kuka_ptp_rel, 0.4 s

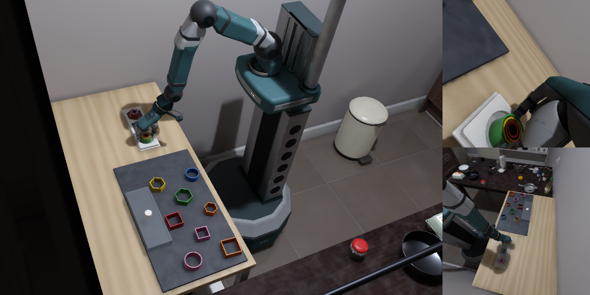R joints 4 52 119 -28 -11, 559 -25 833, 1 -12 -99, 100 9 0, 25, tips 15 18 124, 15 73 125, 7 43 69. Torso joints 721. Base. Camera 1026 1269 2287, -37 -57 -73, -89 43 12

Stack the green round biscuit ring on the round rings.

PTP_REL {A1 0.02, A2 0.01, A3 -0.05, A4 0.04, A5 -0.01}
GRIP(28.5)
SET_thumb({thumb_x -0.2, thumb_y -7.3, thumb_z 0.2})
SET_index({index_x -0.9, index_y 6.6, index_z 0.0})
